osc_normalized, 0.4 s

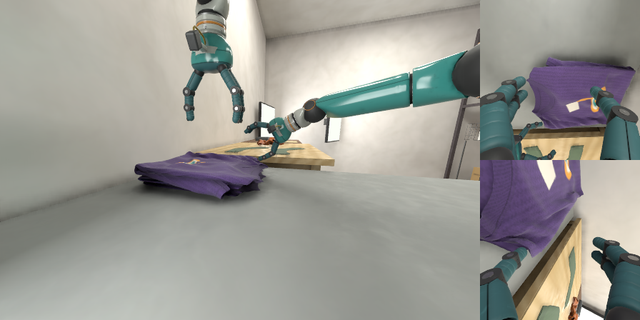R 705 -393 119, 80 37 -47, 40 24 88, 101, tips 0 -61 145, 12 58 146, -12 58 146. L 538 -165 205, 10 -1 -100, 71 70 6, 100, tips 0 57 148, 12 -61 149, -12 -60 148. Base. Head -28 10. Camera 178 -44 166, 87 -46 -17, -47 -88 0

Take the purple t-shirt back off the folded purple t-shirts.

[-0.013, 0.025, -0.005, -0.202, 0.115, 0.088, -0.51, 0.000, 0.020, 0.007, 0.000, -0.011, -0.004, 0.000, -0.016, -0.002, 0.012, -0.062, -0.081, -0.027, -0.024, 0.001, -0.54, 0.000, -0.079, 0.012, 0.000, 0.046, 0.012, 0.000, 0.051, 0.012, 0.000, 0.000, 0.000, 0.000, 0.000]
